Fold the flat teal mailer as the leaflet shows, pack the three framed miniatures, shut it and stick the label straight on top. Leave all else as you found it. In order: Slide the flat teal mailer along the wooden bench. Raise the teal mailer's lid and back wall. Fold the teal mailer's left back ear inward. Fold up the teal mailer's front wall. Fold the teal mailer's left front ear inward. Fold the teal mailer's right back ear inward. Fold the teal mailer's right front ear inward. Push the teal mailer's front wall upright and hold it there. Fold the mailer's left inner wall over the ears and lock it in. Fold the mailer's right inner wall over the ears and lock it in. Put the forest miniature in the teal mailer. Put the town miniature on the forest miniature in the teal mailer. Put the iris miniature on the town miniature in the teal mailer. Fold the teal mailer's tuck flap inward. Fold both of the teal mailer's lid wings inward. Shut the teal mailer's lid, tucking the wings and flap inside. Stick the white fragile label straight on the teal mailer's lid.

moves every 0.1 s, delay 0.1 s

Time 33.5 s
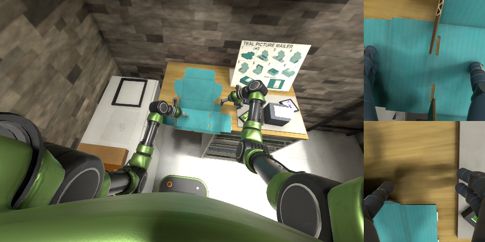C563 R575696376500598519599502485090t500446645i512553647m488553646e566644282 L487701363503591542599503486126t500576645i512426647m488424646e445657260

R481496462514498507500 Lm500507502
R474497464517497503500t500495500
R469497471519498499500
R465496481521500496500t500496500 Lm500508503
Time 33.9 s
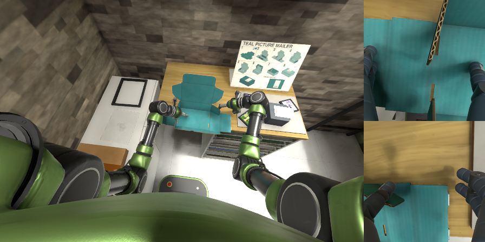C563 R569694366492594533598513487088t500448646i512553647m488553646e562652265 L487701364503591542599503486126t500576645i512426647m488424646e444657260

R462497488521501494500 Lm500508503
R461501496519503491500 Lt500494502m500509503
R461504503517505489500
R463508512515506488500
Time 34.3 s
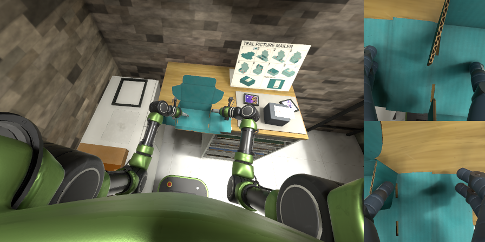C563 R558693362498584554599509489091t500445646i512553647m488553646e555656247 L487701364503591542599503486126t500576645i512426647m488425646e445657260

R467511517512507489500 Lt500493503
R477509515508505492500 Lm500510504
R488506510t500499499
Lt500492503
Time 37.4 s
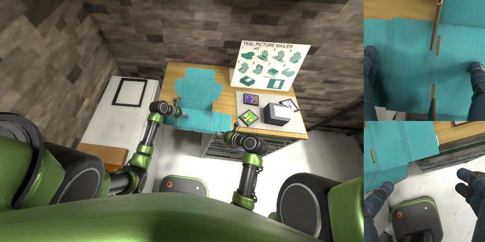C563 R560690318515588545595499469090t500446646i512553647m488553646e543653210 L487701364503591542599504486126t500576645i512426647m488425646e445657261

R505537513508495500500t500498500
R512514527503495502500t500495500
R514493533497494505500 Lm500514504
R512485534494493507500 Lt500490503
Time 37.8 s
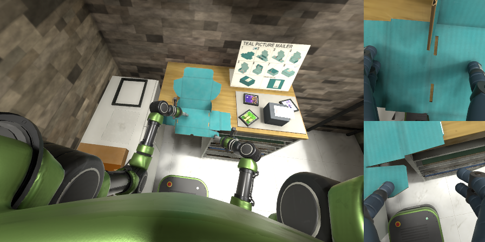C563 R561700322512584553597502475090t500446646i512553647m488553646e540651207 L487701364502590543599504487126t500574646i512426647m488427647e445657261

R506484535491491509500t500499500 Lm500513504
R498487535490490509500t500501500
R488491535488490509500
R480495532486492507500 Lm500512503
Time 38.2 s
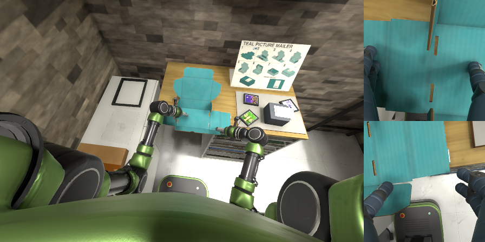C563 R562695334497590544598510485091t500446646i512553647m488553646e548657228 L487701364502591542599504487126t500574646i512426647m488427647e445657260

R472498527484495505500 Lt500491503
R468501520482498501500
R464504511482500497500
R463507503483501494500 Lm500512504
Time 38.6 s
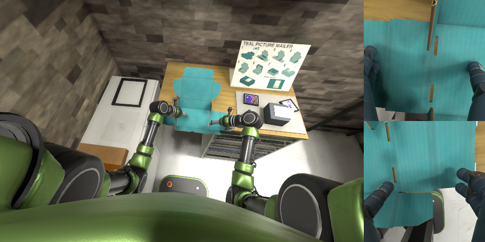C563 R554695340492596528598512487090t500446645i512553647m488553646e552657239 L487701364502591542599504487126t500574646i512426647m488427647e445657260

R464511494485502493500 Lt500492504
R468512489488502493500 Lm500511504
R478509490
Lt500492503
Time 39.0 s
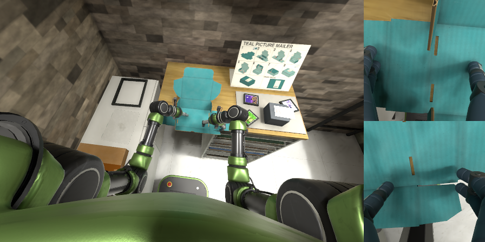C563 R542698338501599511599501484090t500446645i512553647m488553646e553657244 L487701364502591542599504487126t500574646i512426647m488428647e445657260

R497502498499500499500 Lm500510503
R500501500 Lt500492502m500509503
hold
Lt500493502
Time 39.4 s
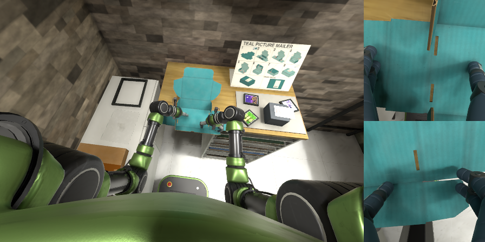C563 R541699337502599510599500484090t500446645i512553647m488553646e552657244 L487701364502591542599504487126t500574646i512426647m488427647e445657260

R503499507 Lm500509503
R508497516501500500500
R513495524502500500500 Lm500508503
R515494529 Lt500494503
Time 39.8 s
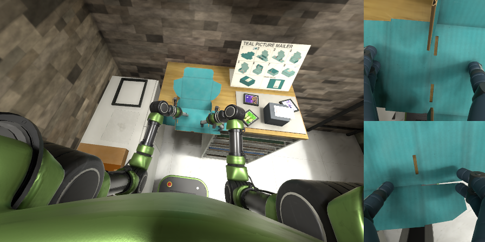C563 R542698340502599511599500484090t500446645i512553647m488553646e552657246 L487701364502591542599504487126t500574646i512426647m488427647e445657260

R514494529502502499500
R512494529502503499500 Lm500508502
R506494524501508497500 Lm500507502
R498494518500513496500 Lt500494502
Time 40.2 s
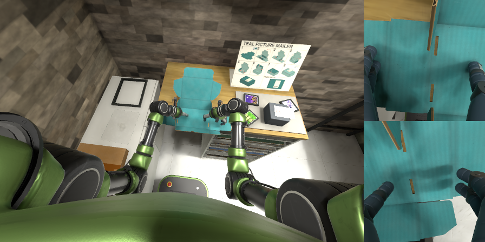C563 R547696349503599513598499482090t500446645i512553647m488553646e554656254 L487701364502591542599504487126t500574646i512426647m488428647e445657260

R492495506498519495500 Lm500506502
R488496492497522496500
R487498481497523497500 Lt500495502
R486499474497523498500 Lm500506502
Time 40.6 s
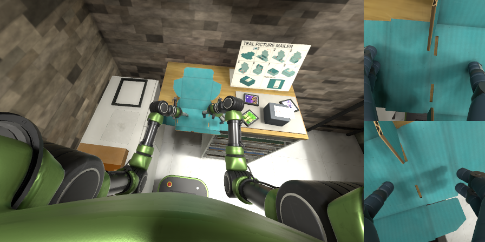C563 R545694350510599509592494462090t500446645i512553647m488553646e553655255 L487701364502591542599504487126t500574646i512426647m488427647e445657260

R485500472496523498500
R484500471496523498500 Lm500505502
R483502473497523499500 Lt500495502
R481503475498523501500
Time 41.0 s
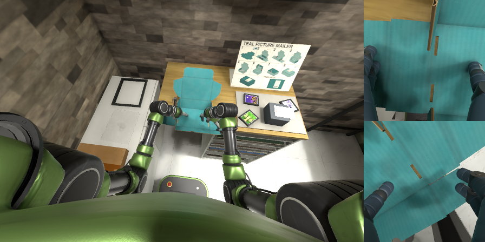C563 R540694341514599502579490440090t500446645i512553647m488553646e551657247 L487701364502591542599504487126t500574646i512426647m488427647e445657260

R478506478499522502500 Lm500504502
R476508480500521504500 Lt500496502
R479508486501516503500
R487506492501510503500 Lm500503501
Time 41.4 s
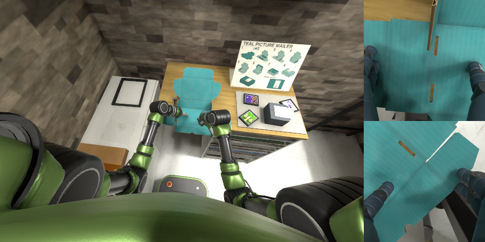C563 R533696333511599498562491422091t500446645i512553647m488554646e552657239 L487701364502591542599504487126t500574646i512426647m488427647e445657260

hold
Ri500499500
Lt500497501
Ri500498500 Lm500502501
R501498500500499499500
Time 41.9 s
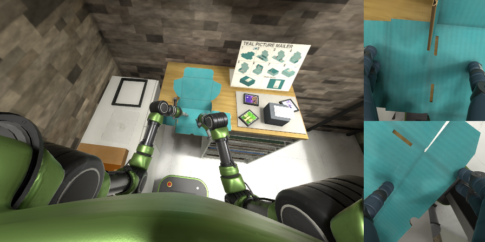C563 R530697332510600498557493418091t500446645i512554647m488554646e552657236 L487701364502591542599504487126t500574646i512426647m488427647e445657260

R506489496502494495500 Lt500497501
R512480492503488492500i500498500
R517475488504483489500 Lm500501500
R520476485505482489500i500501500
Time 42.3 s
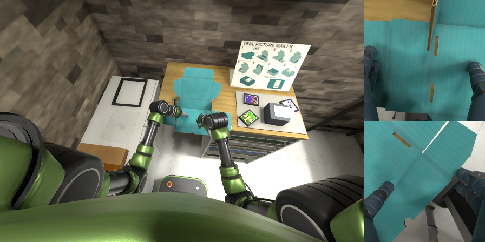C563 R532694331514599500561491422090t500446645i512553647m488554646e552657235 L487701364502591542599504487126t500574646i512426647m488427647e445657260

R524481480506481490500i500501500 Lt500498501
R527488476507481491500
R531494472508480492500
R533499470509480493500 Lm500500501
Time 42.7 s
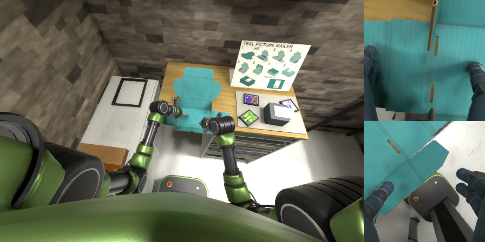C563 R539687325524596511576488436090t500446645i512553647m488554646e554657227 L487701364502591542599504487126t500575646i512426647m488427647e445657260

R533502469510480494500
R532505471511481494500
R529515478513485493500
R525527486515488492500
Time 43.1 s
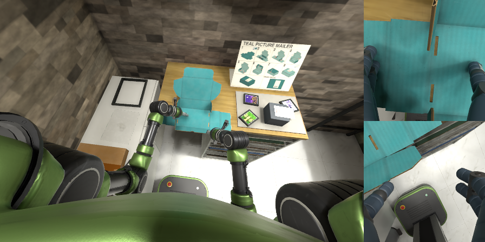C563 R551687314527592529589489455090t500446645i512553647m488554646e551651204 L487701364502590542599504487126t500574646i512426647m488427647e445657260

R522539494518492491500 Lt500499501m500500499
R519543498518494491500
R514533499513497493500
hold
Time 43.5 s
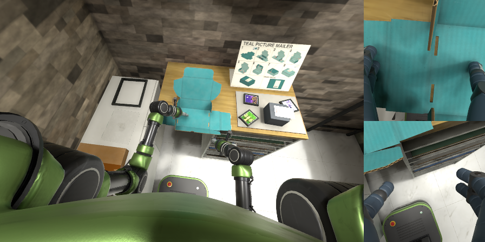C563 R558699312531582549591488461090t500446645i512553647m488554646e546646193 L487701364502590543599504487126t500575646i512426647m488427647e445657261

Lt500498500m500499500
hold
hold
R500500504
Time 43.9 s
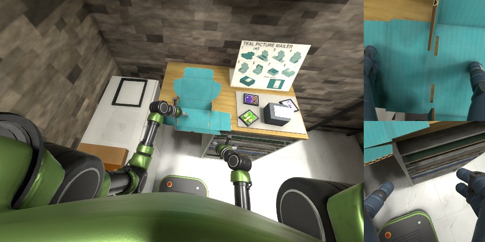C563 R560701312533579552591487461090t500446645i512553647m488554646e546645192 L487701364502590543599504487126t500575645i512426647m488426646e445657260

R503499515501497502500 Lt500499501
R507497527502494504500
R511493535501492507500
R513489537499490509500
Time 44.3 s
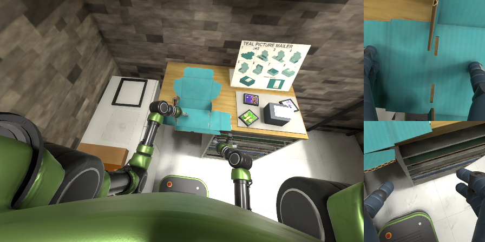C563 R561701317529579554593490465090t500446645i512553647m488554646e543648198 L487701364502590543599504487126t500575646i512426647m488426646e445657261

R512486537495489511500
R509485535492487512500
R503486535489487513500 Lm500499500
R497487534487487514500
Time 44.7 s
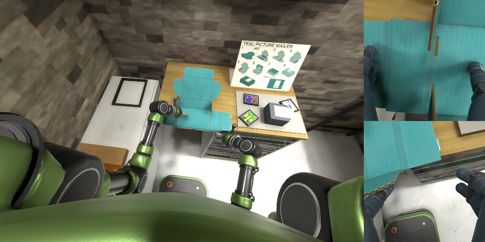C563 R564697328512584552597500477090t500446645i512553647m488554646e544655217 L487701364502590543599504487126t500575646i512426647m488426646e445657260

R489490533485488513500
R481492531484490511500
R473496526482493507500t500499500
R468499520482496503500
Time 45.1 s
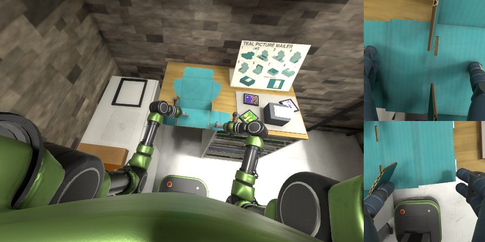C563 R559694338494592539599511489089t500447646i512553647m488554646e552657237 L487701364503591542599503487126t500575646i512426647m488426647e445657260

R465503511482499498500t500498500
R463507503483501495500 Lt500499500
R464511494485502493500 Lt500499500
R467514489488502492500 Lt500500501
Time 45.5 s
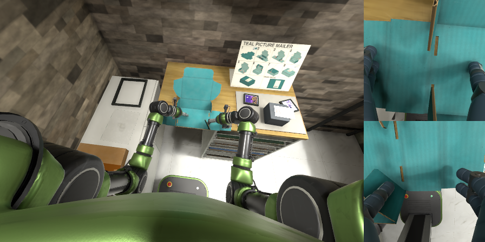C563 R550694341494598521599508489090t500446646i512553647m488554646e553657244 L487701364503591542599503487126t500575646i512426647m488426646e445657260

R478511490 Lt500500501
R488507494496501497500
hold
Rt500499499 Lt500499500
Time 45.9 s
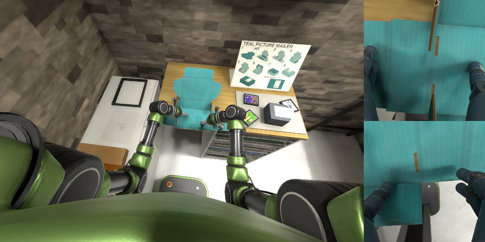C563 R542698338501599511599500487090t500446646i512553647m488554646e553657245 L487701364502591542599503487126t500575646i512426647m488426647e445657260

hold
Lm500501501
Lt500499500
R503499506
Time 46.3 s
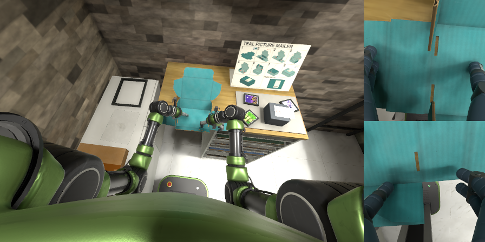C563 R541698338501599510599500486090t500446645i512553647m488554646e552657245 L487701364502591542599503487126t500575646i512426647m488425647e445657260

R508498515501500499500 Lt500499500m500501500
R513496524502501499500
R516496529502502499500t500499501
R514495529502504499500t500500501
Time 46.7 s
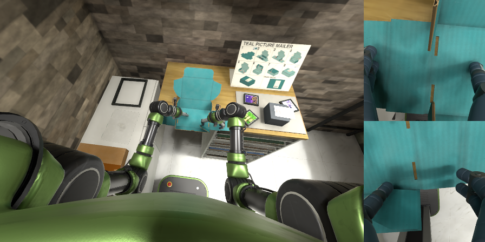C563 R544697344502599512599500485091t500445645i512553647m488554646e553656250 L487701364502591542599504487126t500575645i512426647m488425646e445657260

R511495527502506499500
R504494522501510497500t500501500 Lm500502501
R497494516500515496500
R491495504498519495500
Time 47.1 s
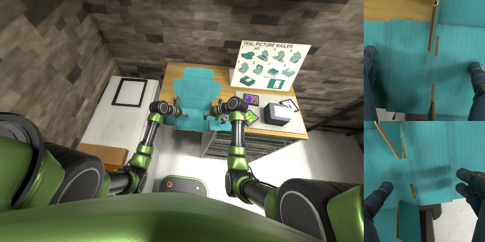C563 R547695351506599512597497476091t500446646i512553647m488554646e554655256 L487701364502591542599504487126t500575645i512426647m488425646e445657260

R488497490497522496500
R487498479497523497500
R486500473497523498500
R486499472497523498500 Lt500498501
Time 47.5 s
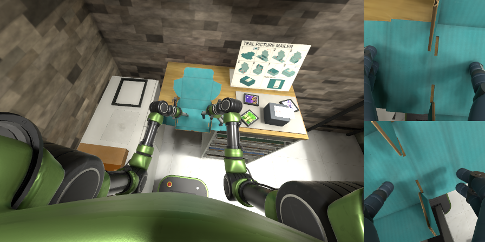C563 R543694347512599507589493455090t500446645i512553647m488554646e552656253 L487701364502591542599504487126t500575645i512426647m488425646e445657260

R485500472496523499500 Lm500503501
R483502473497523500500
R481504475498522501500 Lt500498502
R478506477500521503500
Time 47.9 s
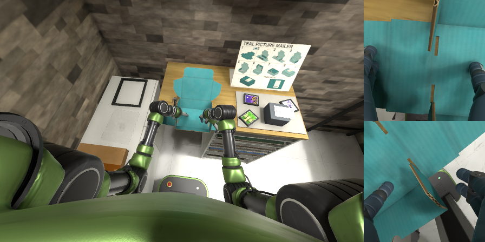C563 R538694338514599500574490434090t500446645i512553647m488554646e551657244 L487701364502591542599504487126t500576645i512426647m488425646e445657260

R477509480502520504500
R481508485502516504500
R488506492502510503500
hold
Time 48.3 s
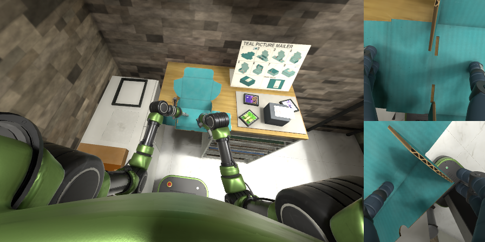C563 R531697332510600499558494419090t500446645i512553647m488554646e553657235 L487701364503591542599503487126t500576646i512426647m488426646e445657260

hold
hold
R500500500499500500500 L500514496
R500499499497500498500 L500514491t500497501
R499498498495500497500 L499514486t500497500
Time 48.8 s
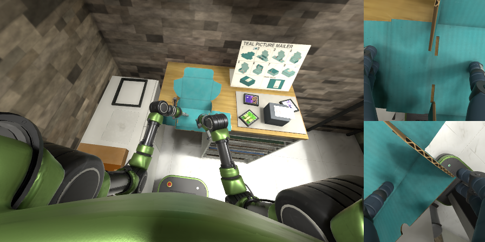C563 R530697331509600499557494418090t500446645i512553647m488554646e553657235 L487701364503590542599503487126t500576646i512426647m488426646e445657260

R499498498495500497500 L499514485498502505500m500503502
hold
L498514489498502504500m500504502
hold
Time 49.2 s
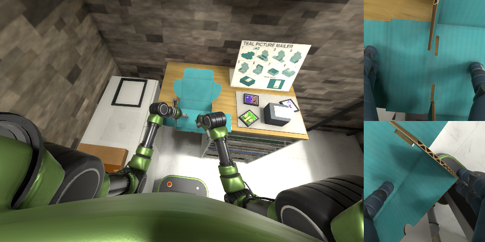C563 R530697330512599494557489419090t500446645i512553647m488554646e552657237 L487701361502590543599504486126t500576645i512426647m488426647e444657257

Lt500496502
Lm500504501
hold
R500499499
R499498498 Lt500495503
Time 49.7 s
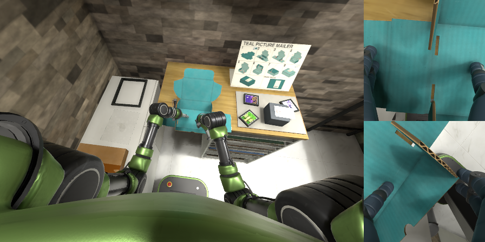C563 R530697330512599494557488419090t500446645i512553647m488554646e552657237 L487701361502590543599504486126t500576645i512426647m488426647e444657257

hold
R499499498 Lt500494503
hold
hold
Lt500493502
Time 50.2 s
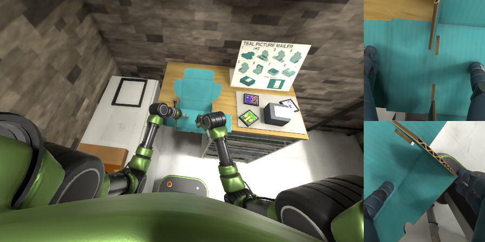C563 R529696330512599494557489419090t500446645i512553647m488554646e552657237 L487701361503590543599504486126t500576645i512426647m488426646e444657257

hold
R501500502499500499500
R502499509498500498500 Lt500493503
R503499517496499496500
R503499523494499496500
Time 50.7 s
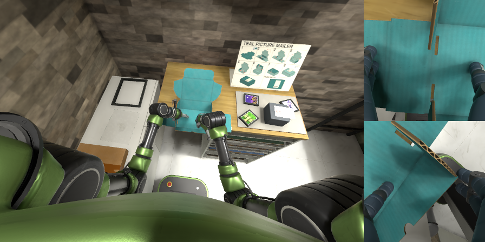C563 R530696331513599493557487419090t500446645i512553647m488554646e551657238 L487701361503590543599504486126t500576645i512426647m488425646e444657257

R503500525494498496500 Lm500505502
R503500524495499496500 Lt500492503
R503502521496499497500
R503504519m500498501
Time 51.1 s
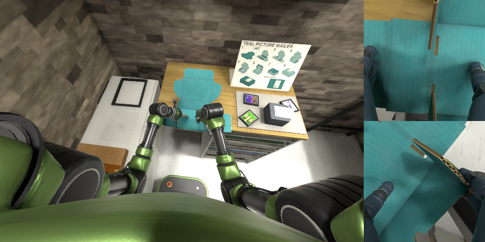C563 R531696338517598487557480421091t500446645i512553646m488555646e549656249 L487701361503590543599504486126t500576645i512426647m488425646e444657257

R502507515499499499500
R501511510m500496501 Lm500506502
R500512505m500495501 L498508493
R501510501m500494501 L498493493t500492504
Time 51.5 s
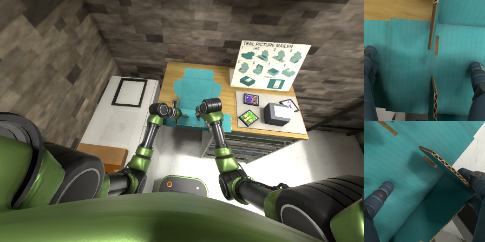C563 R532698344519597485557477422091t500447645i512554646m488556646e548655255 L487701361503590543599504486126t500576645i512426647m488425646e444657257

L501475494498501503500t500489502i500507500m500509501
Rt500496500i500498500m500493501 L507455498500501500500t500488500i500512500m500512500
Rt500495500 L510445500502500498500i500511500m500509499
Ri500498501m500493501 L503449497503499497500t500493498i500510499m500509499
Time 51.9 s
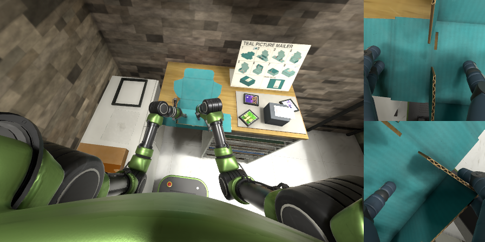C563 R532698345518597487558479422088t500449645i512554646m488555646e548655255 L487695360502591542599505486114t500565647i512433647m488435648e445657258

Rt500494500i500498501 L489460492505497499500t500491499i500510499m500510499
Rt500493500 L469474486506496502500t500489500i500511500m500511500
L454487482507496505500t500497500i500502500m500502500
Rt500492500 L446498478509495507500t500485500i500511500m500511500
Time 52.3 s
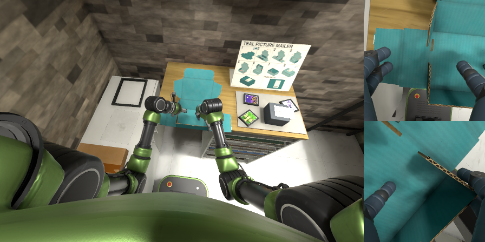C563 R532698345518598487559479422087t500449645i512553647m488553647e548655255 L483680357501588547599504489089t500554646i512447647m488449647e443657253

Rt500492500 L445507476510494508500t500496500i500504500m500503500
Rt500491500 L448517473511493508500t500491500i500508500m500508500
L452525472512493509500t500503500i500499500m500498500
Rt500490500m500496501 L456534470514492510500i500499500
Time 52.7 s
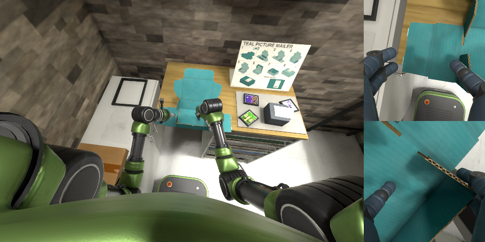C563 R532698345518598487559479422087t500449645i512553647m488552647e549655255 L467681351493583555599512495076t500546646i512453647m488454647e441656239

L461539471515491510500
Rt500490500m500497501 L466543473515491510500
Rt500489499i500499500 L472544478515490509500
Rm500498500 L479544486515490509500
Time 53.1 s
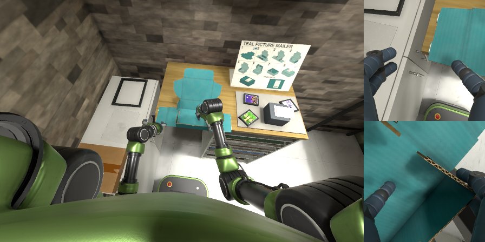C563 R532698345518598488558479422087t500448646i512552647m488552647e549655255 L452694341477570568597523509080t500549646i512452647m488452647e439649215

L486539492513491507500
Rt500489499 L492526497509495505500
Rt500488498m500499500
Ri500500499
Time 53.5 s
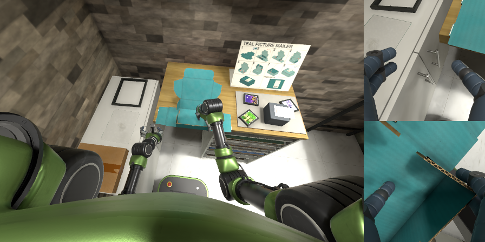C563 R532698345518598488558480421087t500448646i512552647m488551647e549655255 L447705338467559574594528520080t500549646i512452647m488452647e436647211

hold
Ri500501500
Rm500499500
Rt500489498m500501500
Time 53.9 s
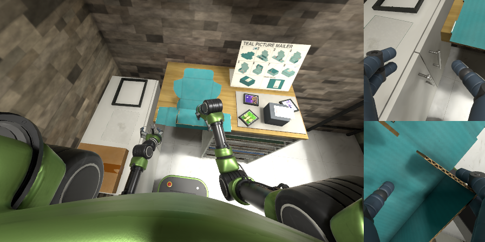C563 R532698345518598488558480421088t500446646i512552646m488552647e549655255 L447706338466558574594528521080t500549646i512452647m488452647e436647211

hold
L501501502
hold
L500501502
